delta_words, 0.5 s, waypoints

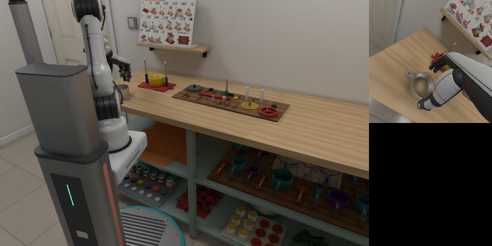R -405 549 1538, 1 100 -1, 47 0 88, 118, tips 21 -3 177, 34 136 178, 9 136 178, -14 57 94, -30 56 84. Base. Camera 1495, -1 48 88, 100 3 0

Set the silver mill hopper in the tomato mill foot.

R down 38 cw 1 open 1t500500500i500500500m500500500r500500500l500500500 B500500500
